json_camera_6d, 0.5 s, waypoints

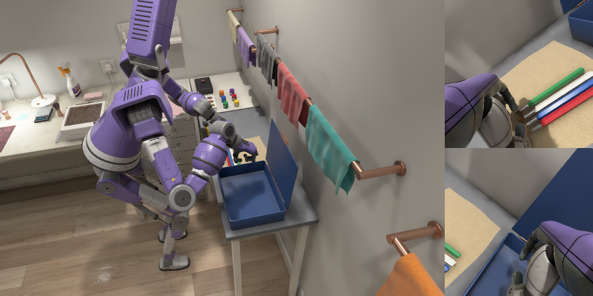R 94 59 1330, -2 77 64, 97 -14 21, 11, tips 17 28 107, 17 65 108, 7 44 74, -10 41 65. L 15 -37 1563, 0 76 65, -99 11 -13, 13, tips 17 -28 106, 17 -66 107, 6 -44 74, -10 -40 66. Base. Camera 1757, -6 -75 -65
{"right": {"position": [0.094, 0.059, 1.330], "rotation": [-0.253, -0.625, 0.738, 0.967, -0.145, 0.209], "gripper": 0.011, "thumb": [0.017, 0.028, 0.107], "index": [0.017, 0.065, 0.108], "middle": [0.007, 0.044, 0.074], "ring": [-0.010, 0.041, 0.065]}, "left": {"position": [0.015, -0.037, 1.563], "rotation": [0.168, 0.636, -0.753, -0.986, 0.108, -0.128], "gripper": 0.013, "thumb": [0.017, -0.028, 0.106], "index": [0.017, -0.066, 0.107], "middle": [0.006, -0.044, 0.074], "ring": [-0.010, -0.040, 0.066]}, "base": [0.000, 0.000, 0.000]}

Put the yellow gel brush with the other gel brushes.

{"right": {"position": [0.094, 0.059, 1.330], "rotation": [-0.253, -0.624, 0.739, 0.967, -0.144, 0.209], "gripper": 0.011, "thumb": [0.017, 0.028, 0.107], "index": [0.017, 0.065, 0.108], "middle": [0.007, 0.044, 0.074], "ring": [-0.010, 0.041, 0.065]}, "left": {"position": [-0.070, -0.105, 1.676], "rotation": [0.176, 0.635, -0.753, -0.984, 0.141, -0.111], "gripper": 0.012, "thumb": [0.017, -0.028, 0.106], "index": [0.017, -0.066, 0.107], "middle": [0.006, -0.043, 0.073], "ring": [-0.010, -0.040, 0.065]}, "base": [0.000, 0.000, 0.000]}
